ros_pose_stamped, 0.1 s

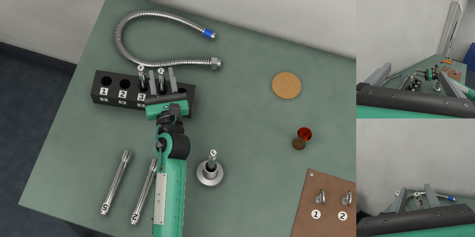R 707 -157 224, 96 26 -1, 26 -96 1, 41. L 595 216 485, 41 -91 -7, -91 -41 -3, 110. Camera 44 -288 1675, 35 5 -94, 11 -99 -1
right_pose: {position: {x: 0.7066, y: -0.1574, z: 0.2242}, orientation: {x: -0.703, y: -0.097, z: -0.698, w: 0.091}}
right_gripper: {position: 0.0411}
left_pose: {position: {x: 0.5948, y: 0.2155, z: 0.4848}, orientation: {x: 0.610, y: -0.405, z: 0.577, w: 0.361}}
left_gripper: {position: 0.1100}

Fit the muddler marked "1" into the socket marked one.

right_pose: {position: {x: 0.7059, y: -0.1577, z: 0.2234}, orientation: {x: -0.704, y: -0.097, z: -0.697, w: 0.091}}
left_pose: {position: {x: 0.5947, y: 0.2164, z: 0.4847}, orientation: {x: 0.610, y: -0.405, z: 0.577, w: 0.361}}
